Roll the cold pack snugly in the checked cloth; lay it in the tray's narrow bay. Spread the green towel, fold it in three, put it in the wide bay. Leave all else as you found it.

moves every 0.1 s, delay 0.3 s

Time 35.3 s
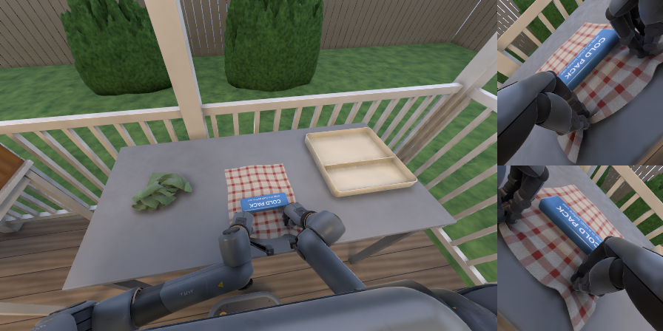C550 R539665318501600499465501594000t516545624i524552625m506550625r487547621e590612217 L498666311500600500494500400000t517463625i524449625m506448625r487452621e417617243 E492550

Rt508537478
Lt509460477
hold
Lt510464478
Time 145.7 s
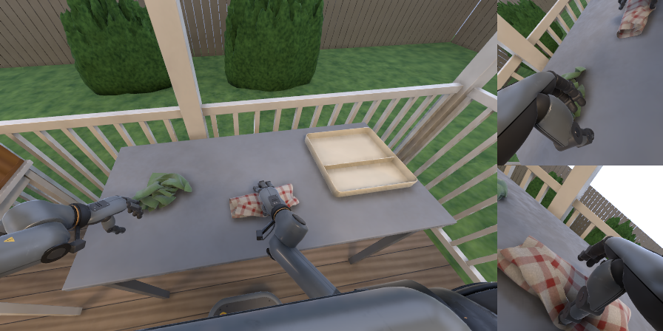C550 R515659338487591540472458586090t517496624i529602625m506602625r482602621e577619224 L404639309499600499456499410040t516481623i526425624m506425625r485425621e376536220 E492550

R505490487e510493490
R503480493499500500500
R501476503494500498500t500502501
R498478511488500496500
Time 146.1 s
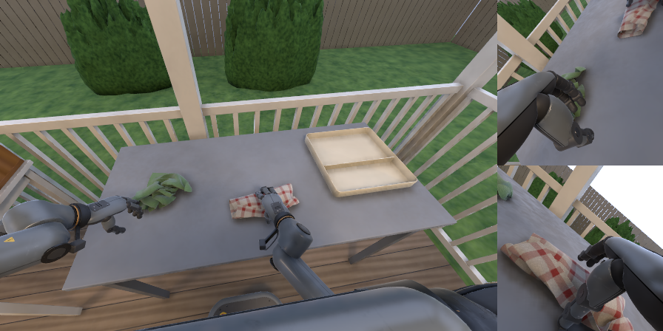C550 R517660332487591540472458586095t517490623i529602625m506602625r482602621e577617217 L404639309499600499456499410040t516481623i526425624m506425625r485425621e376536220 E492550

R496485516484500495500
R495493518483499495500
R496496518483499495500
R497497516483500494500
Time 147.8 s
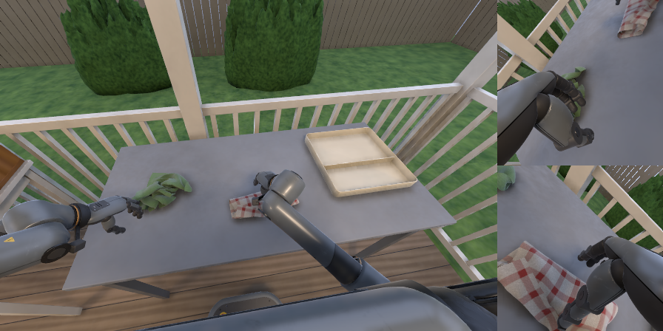C550 R514648341499600502469497595094t517491623i529602625m506602625r482602621e581620251 L404639309499600499456499410040t516481623i526425624m506425625r485425621e376536220 E492550

R466499513518500506500
R467501513518500506500e482505495
R471505511516500505500e482504494
R480508504511500504500e486503491
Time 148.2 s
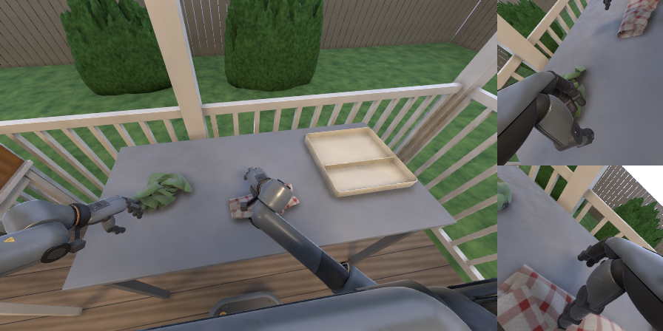C550 R504648346493597521470478593094t517491623i529602625m506602625r482602621e577621250 L404639309499600499456499410040t516481623i526425624m506425625r485425621e376536220 E492550

R493510493505500502500e495501486
R503508485e504500483
R507504481
R507502480
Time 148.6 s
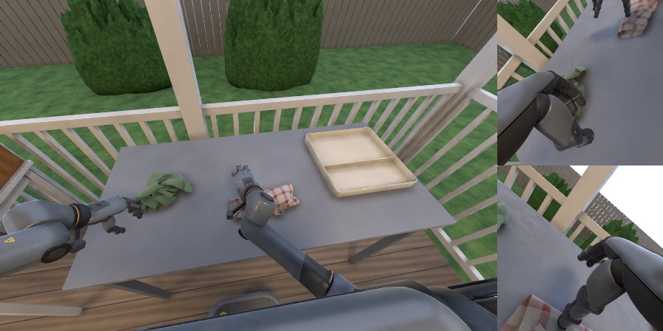C550 R493650349487591540472458587094t517491623i529602625m506602625r482602621e570623247 L404640309499600499456499410040t516481623i526425624m506425625r485425621e376537220 E492550

R507502481
R506504482
R506507482
R505510483
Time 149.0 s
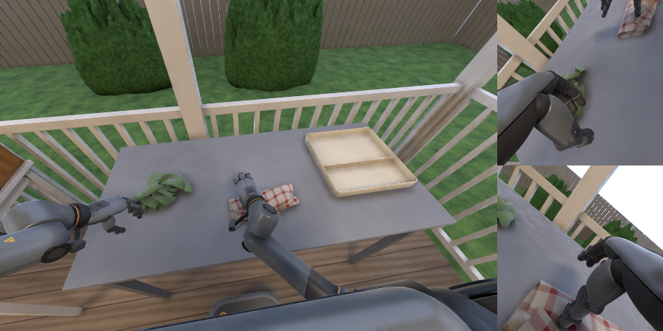C550 R495652342487591540472458586094t517492623i529602625m506602625r482602621e572623240 L404639309499600499456499410040t516481623i526425624m506425625r485425621e376536220 E492550

R505512484
R505512484
R506510483
R506507481e508494483
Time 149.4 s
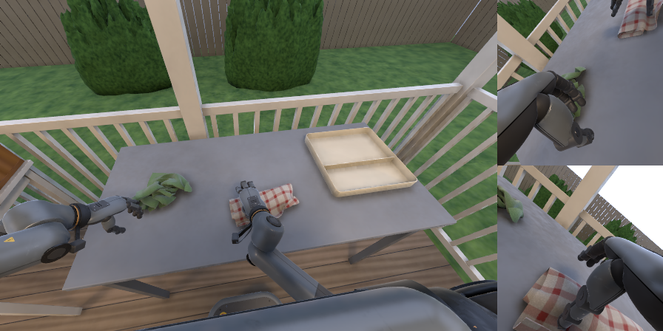C550 R498655334487591540472458586094t517492623i529602625m506602625r482602621e574622232 L404639309499600499456499410040t516481623i526425624m506425625r485425621e376536220 E492550

R507504479e509493482
R506495482e508493484
R505482487e508494489
R509475498e511495499
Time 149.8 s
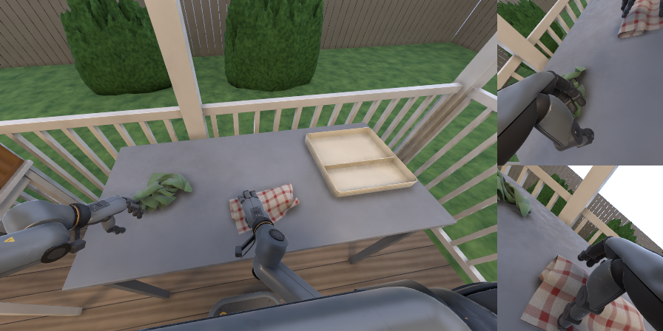C550 R500659326487591540472458586094t517492623i529602625m506602625r482602621e576620224 L404639309499600499456499410040t516481623i526425624m506425625r485425621e376536220 E492550

R517475514500500500500e516498511
R526481529e520499521
R533489537e522498527
R535494541e524495529
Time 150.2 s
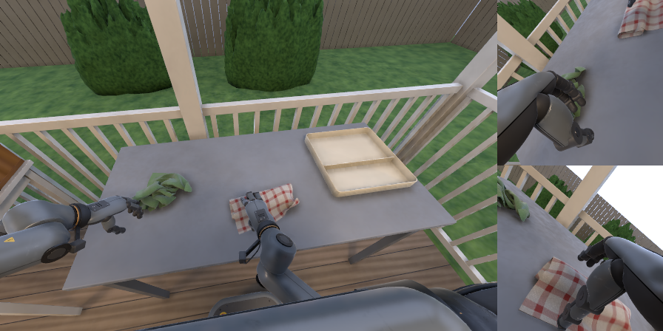C550 R504651323487591540472458586094t517492623i529602625m506602625r482602621e580617220 L404639309500600499456499410040t516481623i526425624m506425625r485425621e376537220 E492550

R536494542e524493531
R536494541e523491530
R536495540e522490528
R530496534e517490524
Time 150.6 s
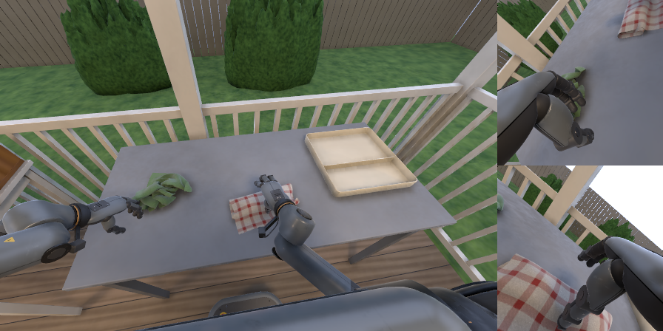C550 R517647339487591540472458586094t517492623i529602625m506602625r482602621e589616231 L404639309499600499456499410040t516481623i526425624m506425625r485425621e376537220 E492550

R521497524e512492517
R512498514
R505499505
hold
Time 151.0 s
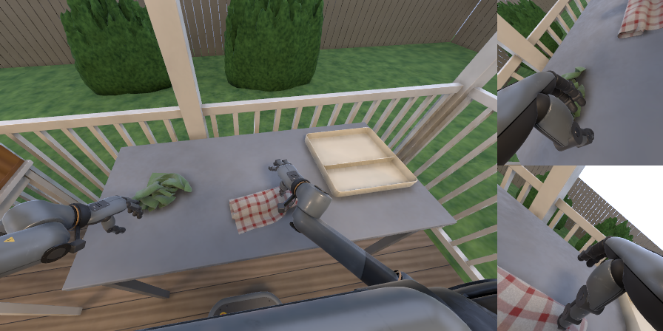C550 R531645355487591540472458586094t517492623i529602625m506602625r482602621e598611243 L404639309499600499456499410040t516481623i526425624m506425625r485425621e376536220 E492550

hold
hold
R502507500
R504514499
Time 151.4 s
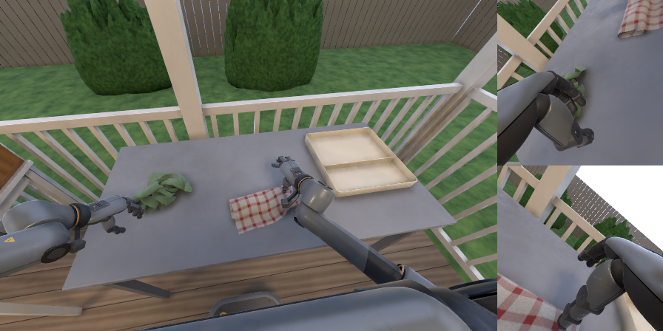C550 R533644357487591540472458586094t517492623i529602625m506602625r482602621e600610246 L404639309499600499456499410040t516481623i526425624m506425625r485425621e376536220 E492550

R505516496
R507515491
R507511486
R506508483
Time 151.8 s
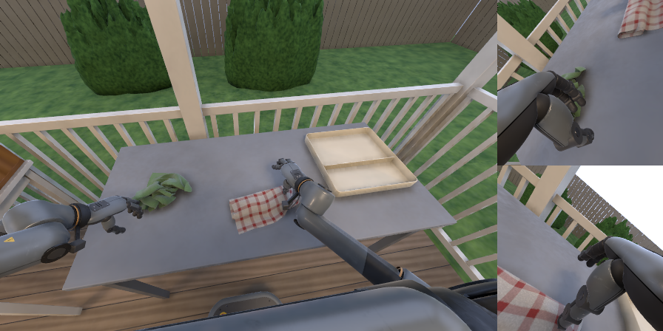C550 R534648357487591540472458586094t517492623i529602625m506602625r482602621e599611244 L404639309499600499456499410040t516481623i526425624m506425625r485425621e376536220 E492550

R505508483
R505510484
R505512486
R504513486
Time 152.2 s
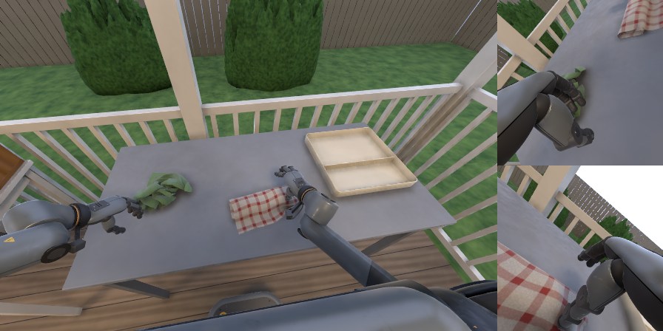C550 R537652351487591540472458586094t517492623i529602625m506602625r482602621e599611238 L404639309499600499456499410040t516481623i526425624m506425625r485425621e376536220 E492550

R505510484
R506507482
R506504480
R506500480
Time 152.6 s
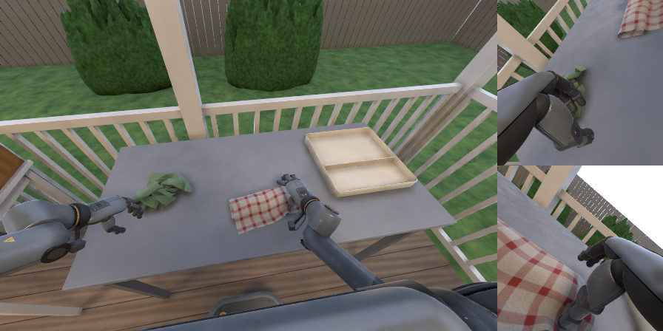C550 R539658344487591540472458586094t517492623i529602625m506602625r482602621e597611229 L404639309499600499456499410040t516481623i526425624m506425625r485425621e376536220 E492550

R504487485
R500475492499500500500e520486501
R487475501493500498500e526489527
R473482507487500496500e521497549
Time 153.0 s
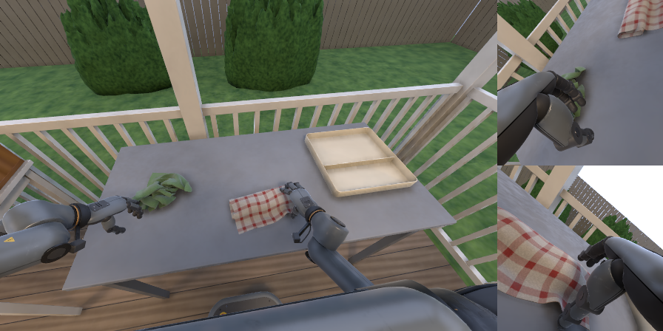C550 R542657336487591540472458586094t517492623i529602625m506602625r482602621e597608219 L404639309499600499456499410040t516481623i526425624m506425625r485425621e376536220 E492550

R464490510484500495500e508506560 L500500501
R461497510483500495500
R461499509482499494500
R464500508483499495500
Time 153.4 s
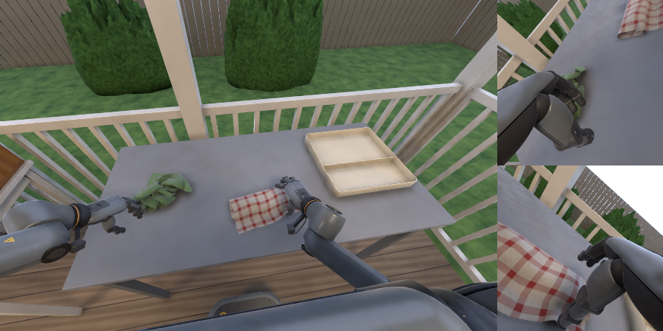C550 R534649337490595529471469591094t517492623i529602625m506602625r482602621e604606230 L404639309499600499456499410040t516481623i526425624m506425625r485425621e376536220 E492550

R473500507488500496500
R483500505492500497500
R492499502
R498499500
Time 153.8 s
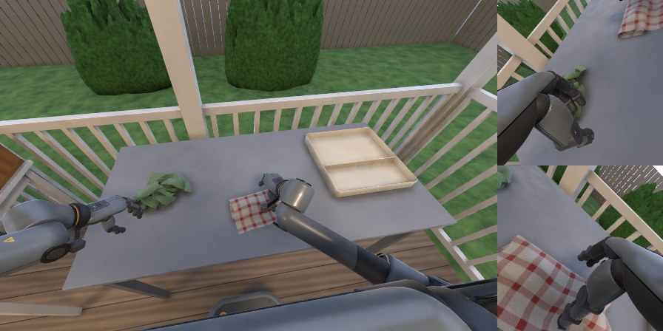C550 R519649340498600505469495595094t517492623i529602625m506602625r482602621e598611254 L404639309499600499456499410040t516481623i526425624m506425625r485425621e376536220 E492550

hold
hold
R500508501500499500500
R500516501
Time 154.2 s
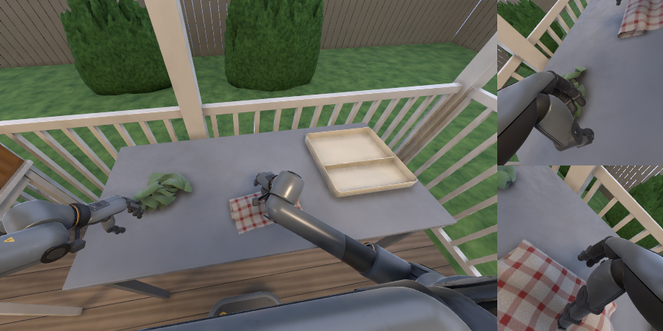C550 R516649340500600500469500595094t517492623i529602625m506602625r482602621e593613260 L404639309499600499456499410040t516481623i526425624m506425625r485425621e376536220 E492550

R500523501500498500500
R500526501500498500500
R500525500500498500500
R500520500500498501500
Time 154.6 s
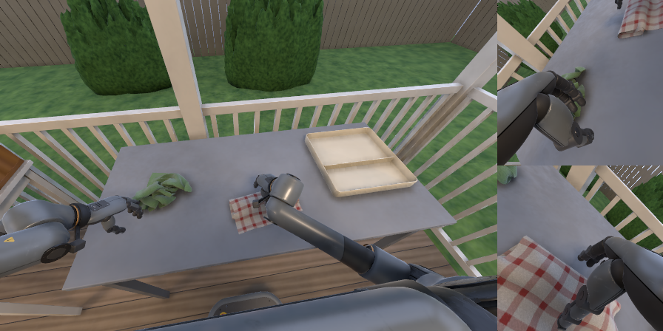C550 R516653340500600500468500595094t517492623i529602625m506602625r482602621e593613260 L404639309499600499456499410040t516481623i526425624m506425625r485425621e376536220 E492550

R500511501
hold
hold
Rt500502501i500498500m500498500r500498500
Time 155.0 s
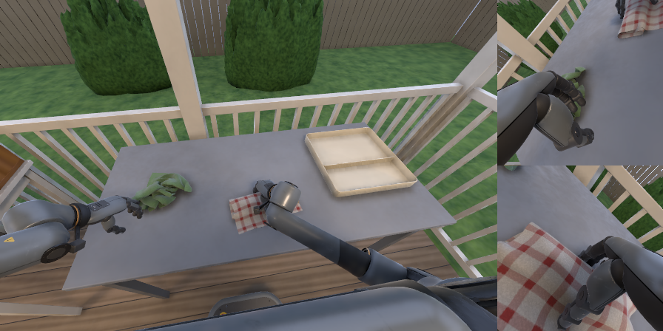C550 R516663341500600500465500594094t517492623i529602625m506602625r482602621e592614258 L404639309499600499456499410040t516481623i526425624m506425625r485425621e376536220 E492550

Rt500504501i500496500m500496500r500495500
Rt500505500m500496500
Rt500504500i500497500m500496500r500495500
Rt500503500i500496500m500496500r500495500
Rt500503500m500496500r500495500
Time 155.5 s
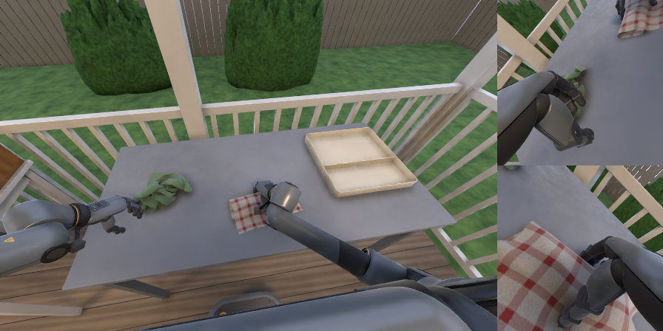C550 R516663341499600500465500594089t517494624i528599625m506600625r483600621e592614258 L404639309499600499456499410040t516481623i526425624m506425625r485425621e376536220 E492550

Rt500503500i500497500m500495500r500495500
Rt500503500i500497500m500495500r500495500
Rt500503500i500497500m500495500r500495500
Rt500503500i500497500m500495500r500495500
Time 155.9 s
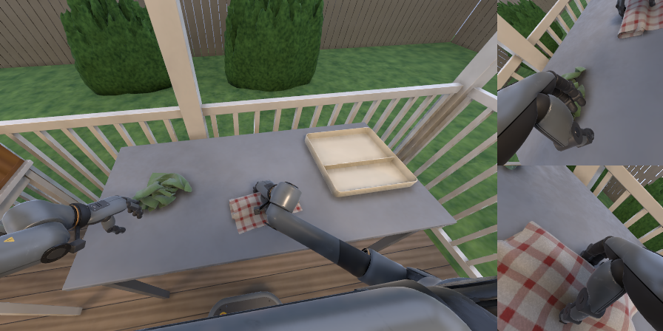C550 R516663341499600500465500594080t517498624i528594625m506595625r483593621e592614258 L404639309499600499456499410040t516481623i526425624m506425625r485425621e376536220 E492550

Rt500503500i500497500m500495500r500495500
Rt499503500i500497500m500495500r500495500
Rt499503500i500497500m500495500r500495500
Ri500497500m500495500r500495500
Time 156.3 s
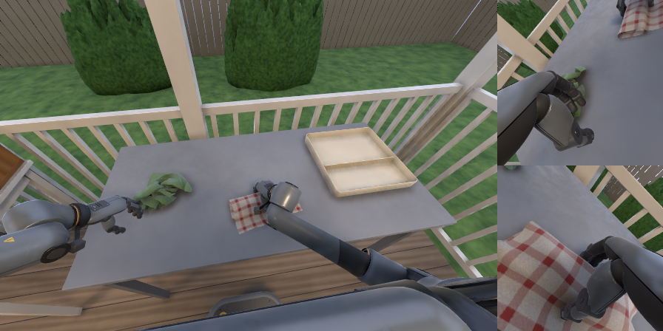C550 R516663341499600500465500594071t517503624i528591625m506589625r484588621e592614258 L404639309499600499456499410040t516481623i526425624m506425625r485425621e376536220 E492550

Rt500503500i500497500m500495500r500495500
Ri500496500m500495500r500495500
Rm500495500r500495500
Rt500499500i500496500m500494500r500495500
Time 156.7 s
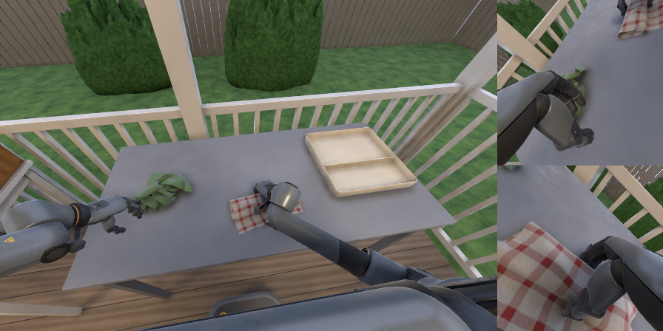C550 R516663341499600500465500594064t517505624i527587625m506585625r484583621e592614258 L404639309499600499456499410040t516481623i526425624m506425625r485425621e376536220 E492550

Ri500496500r500495500
Ri500496500m500494499r500495500
Rt499500500i500496500m500494499r500495500
Rt500501500i500495500m500493499r501494500
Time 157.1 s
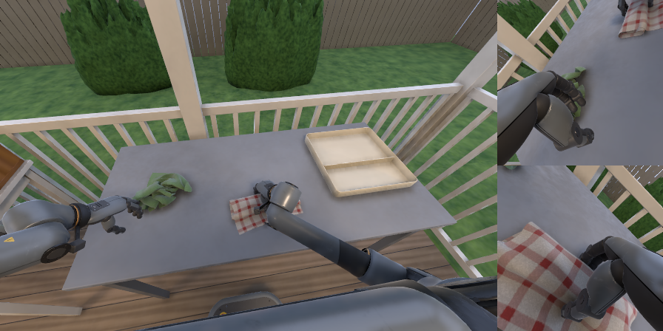C550 R516663341499600500465500594063t517503624i527584625m506582625r484580621e592614258 L404639309499600499456499410040t516481623i526425624m506425625r485425621e376536220 E492550

Rt500501500r501494499
Ri500495499m500494499r501494499
Ri499494499m500494499r501494499
Rm500494500
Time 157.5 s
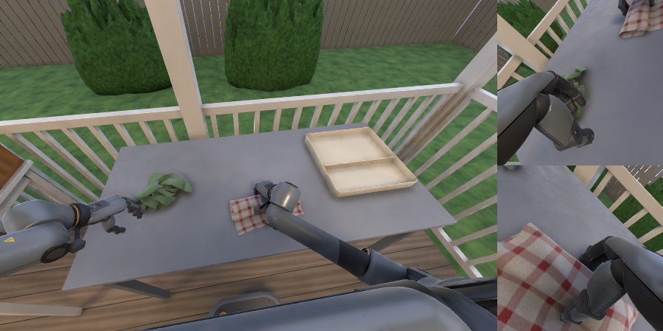C550 R516663341499600500465500594063t517499623i527580625m506578625r485576622e592614258 L404639309499600499456499410040t516481623i526425624m506425625r485425621e376536220 E492550

Rt499503501m500494500r501494500
Ri500495500m500499499
Rt499503501r501494499
R500500499t499503501i500495500r500498499
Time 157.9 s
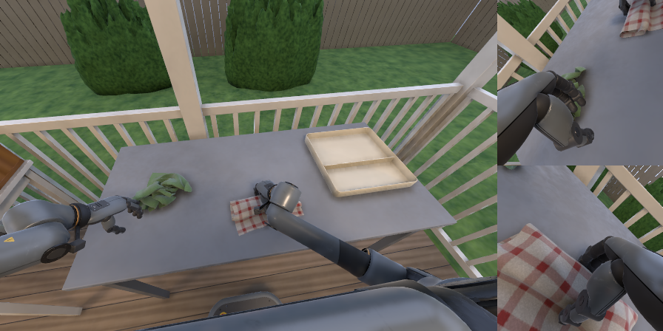C550 R516663341499600500465500594063t518496623i526577625m506575626r485572621e592614258 L404639309499600499456499410040t516481623i526425624m506425625r485425621e376536220 E492550

Ri499494500
Rt500503500
Rt500509502i500495499m500498500
Rt500517502i499491498m500496499r500497499
Rt501524502i499488497m500494499
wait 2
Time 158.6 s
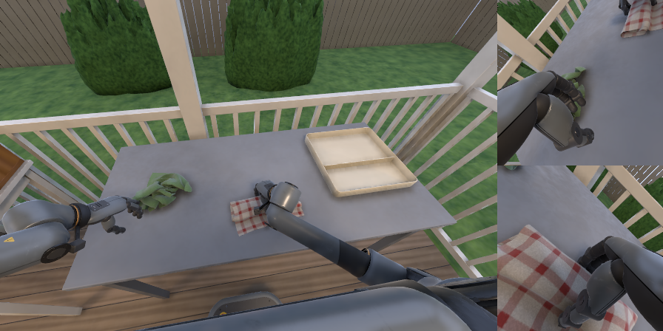C550 R516663341499600500465500594063t517494623i526575625m506573624r485571621e592614258 L404639309499600499456499410040t516481623i526425624m506425625r485425621e376536220 E492550

hold
R500492500
R500482500
R500466501r500497499
R502453502e508492512
R511450505501500500500t500507501i500495499m500498499r500499500
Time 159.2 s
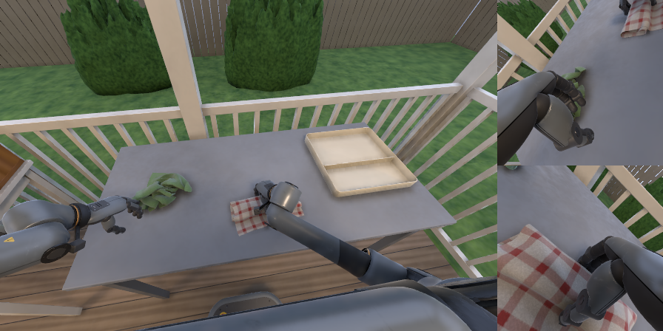C550 R516662341500600499465500594062t517496623i526575625m506574625r485571621e592614258 L404639309499600499456499410040t516481623i526425624m506425625r485425621e376536220 E492550

R523456508501501500500t500515502i499492499m500496499r500498500
R536472513502502500500t500522501i499488497m500494498r500497499
R545486517503502501500
R550495519503502501500
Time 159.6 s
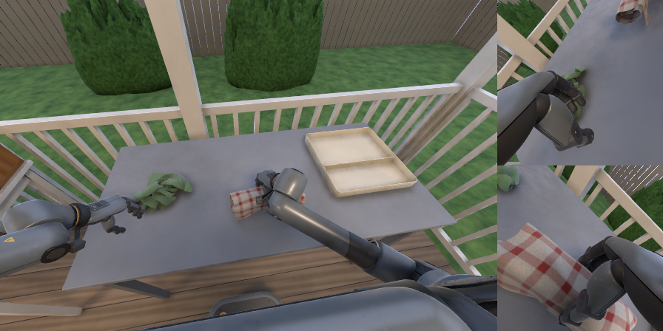C550 R518645342499600501466499594063t517495623i526576625m506574625r485571621e596611262 L404639309499600499456499410040t516481623i526425624m506425625r485425621e376536220 E492550

R551498519503502501500i499488498
R550499519503503500500t501522502
R550499519503503500500
R550499519503502501500
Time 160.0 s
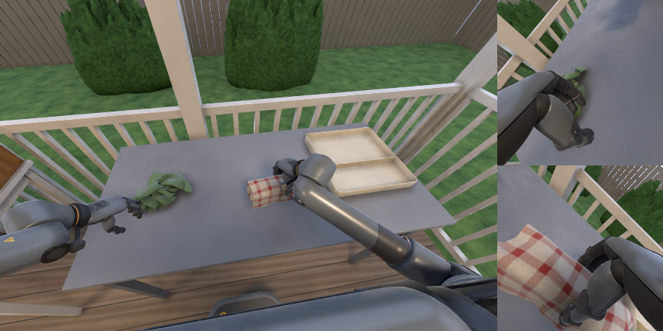C550 R535638349498600504468495595062t516496623i526575625m506574625r485572621e605604258 L404639309499600499456499410040t516481623i526425624m506425625r485425621e376536220 E492550

R550500519503502501500
R550499519503503500500e513483496
R550499519503503500500
R550499519503503500500r500497499
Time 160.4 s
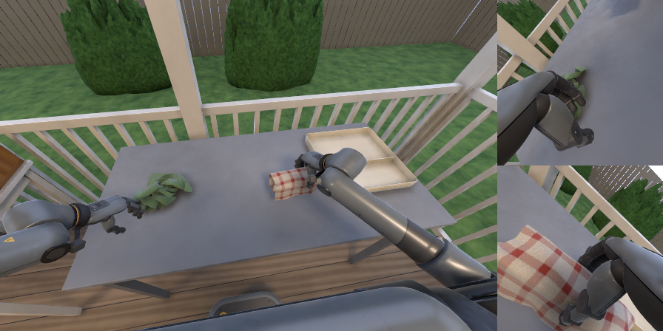C550 R559638358496600509472490595062t516496623i526575625m506574625r485572621e614596252 L404639309499600499456499410040t516481623i526425624m506425625r485425621e376536220 E492550

R550499518503503500500
R550499518503503500500
R550499519503502500500r500498500
R550498519503502500500
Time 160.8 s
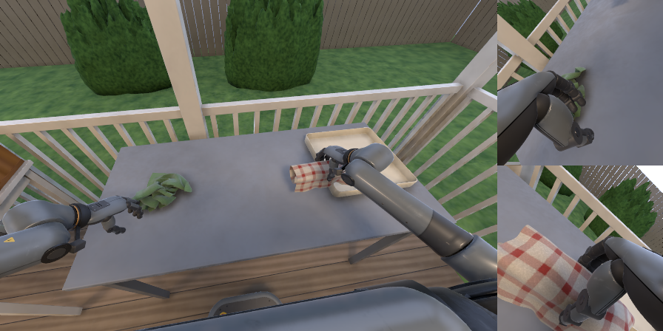C550 R578638366496599513475487596062t516496623i526575625m506574625r485572621e617591252 L404639309499600499456499410040t516481623i526425624m506425625r485425621e376536220 E492550

R550499519503503500500
R549499519503503501500r500497499
R549499519503502501500
R548498518503502500500
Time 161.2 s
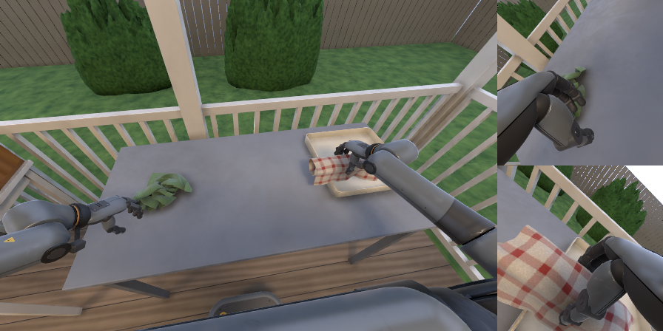C550 R599638374496598517478483596062t516496623i526576625m506574625r485572621e620585255 L404639309499600499456499410040t516481623i526425624m506425625r485425621e376536220 E492550

R545499516503502499500
R534499512503502500500r500498500
R522499508
R511498504
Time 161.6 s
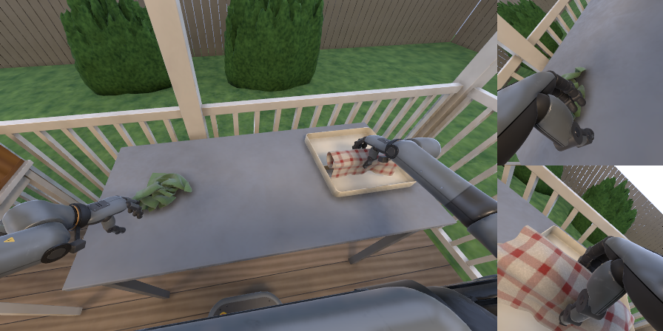C550 R623638384495597522482478596062t516496623i526576625m506574625r485572621e620582264 L404639309499600499456499410040t516481623i526425624m506425625r485425621e376536220 E492550

Rr500497499
hold
hold
hold
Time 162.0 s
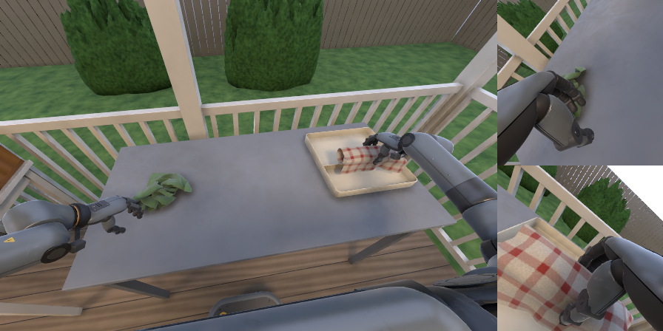C551 R631638387495597524483476595062t516496623i526576625m506574625r485572621e618582268 L404639309499600499456499410040t516481623i526425624m506425625r485425621e376536220 E492550

Rr500498500
R500498499
hold
Rr500497499
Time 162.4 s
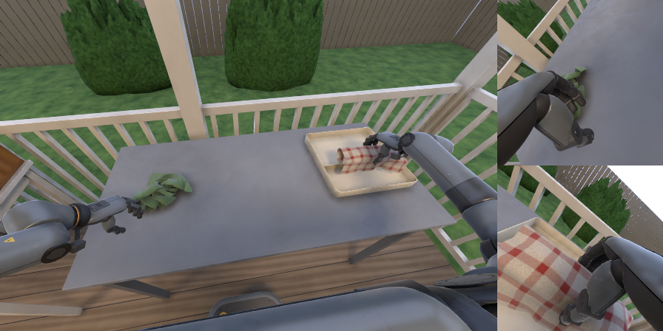C550 R631638387495597524483476596062t516496623i526576625m506574625r485572621e618582268 L404639309499600499456499410040t516481623i526425624m506425625r485425621e376536220 E492550

hold
hold
hold
Rr500498500
R500502499
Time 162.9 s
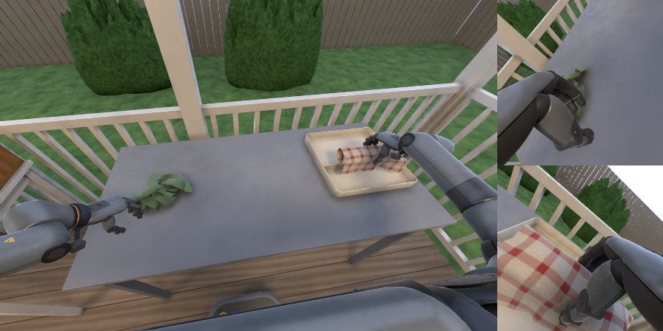C550 R631638387495597524483476596062t516496623i526576625m506574625r485572621e618582268 L404639309499600499456499410040t516481623i526425624m506425625r485425621e376536220 E492550

R500509499502500500500
R500518499503500500500
R500525498504500501500r500497499
R500525496505500501500
R501521490
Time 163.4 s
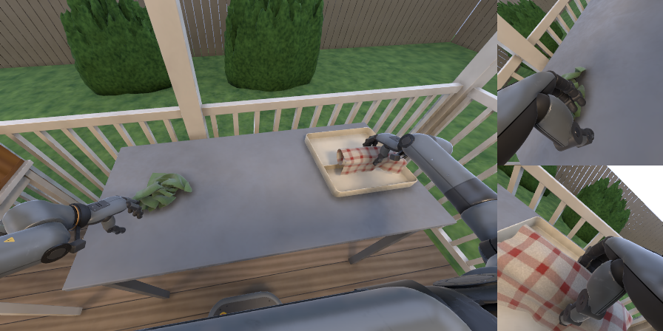C550 R631640387495597525483475595062t516496623i526576625m506574625r485572621e618583268 L404639309499600499456499410040t516481623i526425624m506425625r485425621e376536220 E492550

R503515486
R502512484499500499500r500498500
R502510485496501499500
R502510487492500499500
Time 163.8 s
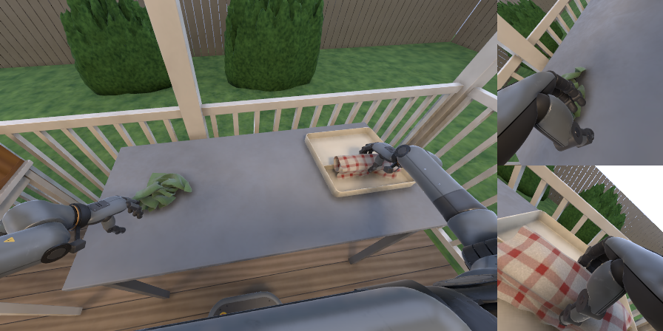C551 R632650385494595530484469594062t516496623i526575625m506574625r485572621e615589266 L404639309499600499456499410040t516481623i526425624m506425625r485425621e376536220 E492550

R502509489489500498500r500497499
R501509490486500498500
R500509492486500498500
R501508496486500497500r500498500
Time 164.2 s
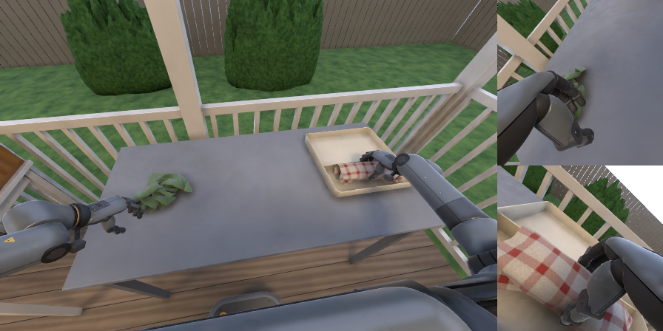C550 R633656379495597525484475595062t516496623i526575625m506574625r485572621e616589263 L404639309499600499456499410040t516481623i526425624m506425625r485425621e376536220 E492550

R500506499489500498500
R500502500494500499500
hold
Rr500497499
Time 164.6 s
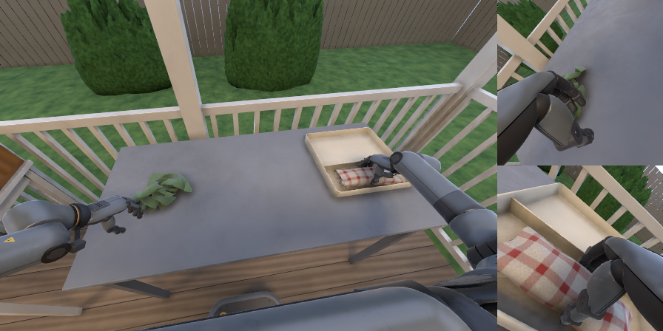C550 R633660375499600505483495598062t516496623i526575625m506574625r485572621e616587268 L404639309499600499456499410040t516481623i526425624m506425625r485425621e376536220 E492550

hold
R500502499t501520501i499490498m500496499r500499500
R500501499t501513501i500501500m500505500r499508501
R500500499t500506500i501514500m500516500r499516501
